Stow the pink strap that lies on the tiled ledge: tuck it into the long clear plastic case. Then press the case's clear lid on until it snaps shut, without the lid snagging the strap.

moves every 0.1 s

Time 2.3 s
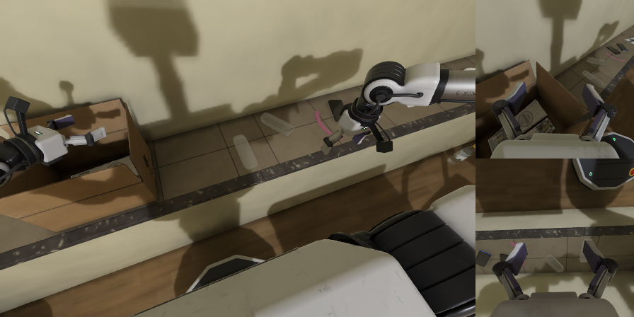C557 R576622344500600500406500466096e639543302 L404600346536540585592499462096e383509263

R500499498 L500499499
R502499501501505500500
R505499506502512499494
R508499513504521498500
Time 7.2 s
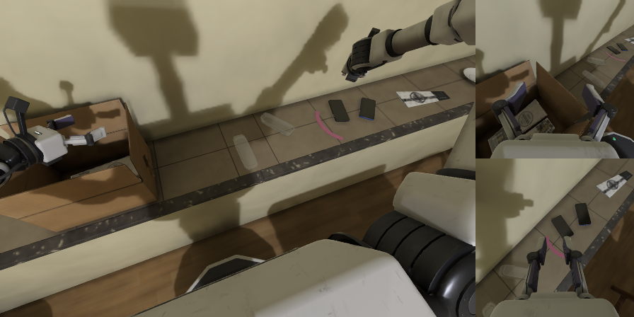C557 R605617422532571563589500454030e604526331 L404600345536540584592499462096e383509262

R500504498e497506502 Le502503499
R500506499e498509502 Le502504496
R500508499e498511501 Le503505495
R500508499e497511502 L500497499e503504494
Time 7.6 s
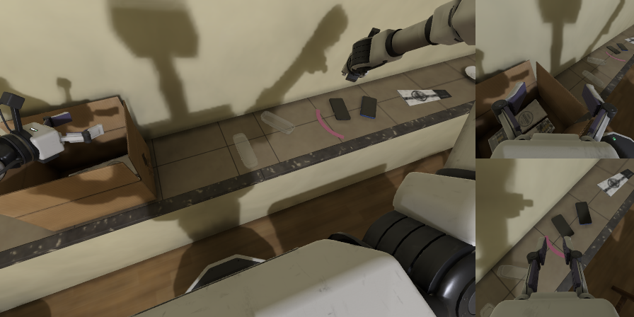C557 R605617422532571563589500454030e604526331 L404597345536540584592499462096e383507260

R500511498e497513502 Le504505494
R499513498e497515502 Le504506493
R499515498e497517502 Le504508492
R499516499e497519502 Le505509490
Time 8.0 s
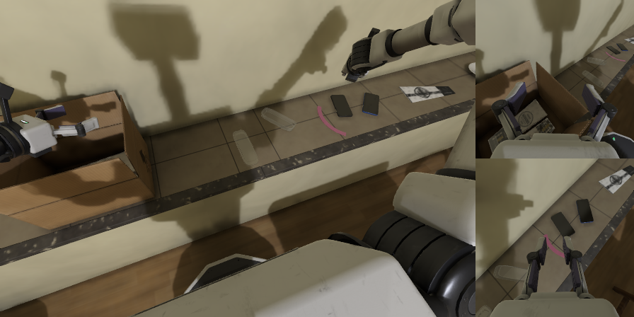C557 R605617422532571563589500454030e604525331 L405591345536540584592499462096e384503257

R500518499e497520502 Le505509490
R500519499e497521502 Le506510489
R500520499e497522502 Le506511489
R500521499e497523502 Le507512489
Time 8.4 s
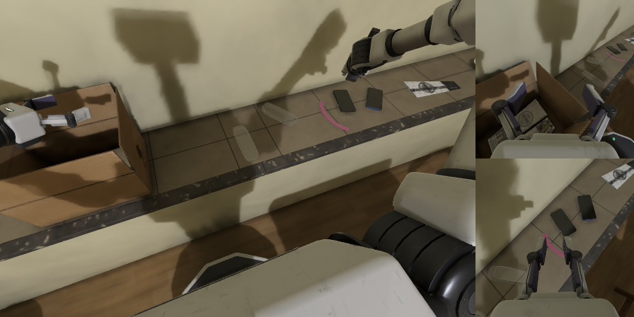C557 R605617422532571563589500454030e604525331 L404582345536540585592499462096e386498251

R500522499e497524502 Le507512489
R499523498e497524503 Le507513489
R499523498e497524503 Le507513489
R500524499e497524503 Le508513490
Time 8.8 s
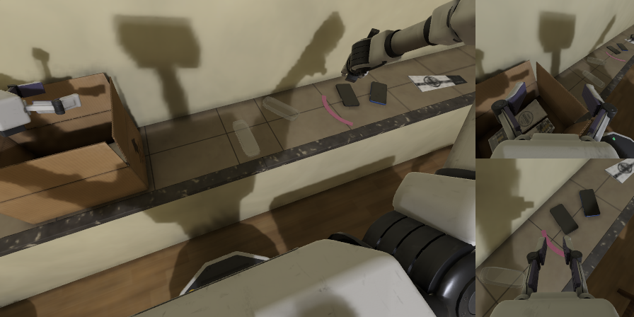C557 R605617422532571563589500454030e604525331 L404573346536540584592499462096e389494246

R500524499e497525503 Le508514490
R500524499e497525503 Le508515490
R499524498e497525502 Le508515490
R500523498e498524502 Le508515491
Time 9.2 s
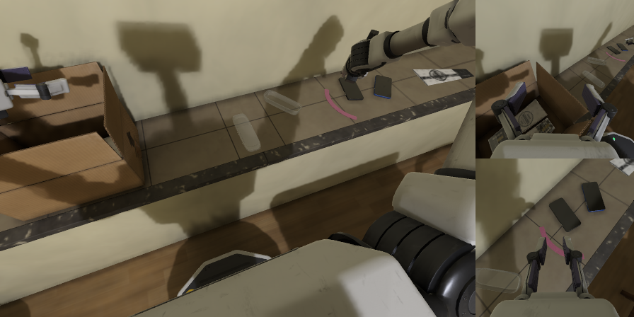C557 R605618422532571563589500454030e604526332 L404564346536540584592499462096e392490241

R500522499e498523502 Le508515492
R500521499e498523502 Le508515492
R499520499e498523502 Le508516493
R499519499e498522501 Le508517493
